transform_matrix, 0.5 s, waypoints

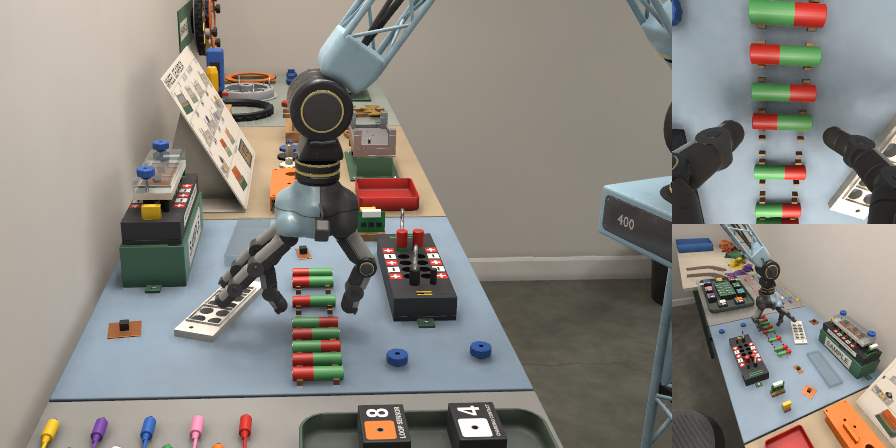R 653 -131 48, 2 -1 -100, 94 -35 3, 75, tips 0 -50 176, 30 125 157, 0 48 178, -30 125 157. Camera 1044 862 558, -37 -86 -35, -92 39 0
matrix: 0.351 0.936 0.023 0.653 0.937 -0.350 -0.014 -0.131 -0.005 0.027 -1.000 0.048; gripper: 0.075; thumb: 0.000 -0.050 0.176; index: 0.030 0.125 0.157; middle: 0.000 0.048 0.178; ring: -0.030 0.125 0.157

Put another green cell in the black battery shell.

matrix: 0.350 0.937 0.023 0.652 0.937 -0.349 -0.014 -0.130 -0.004 0.027 -1.000 0.025; index: 0.030 0.124 0.157; ring: -0.030 0.124 0.157
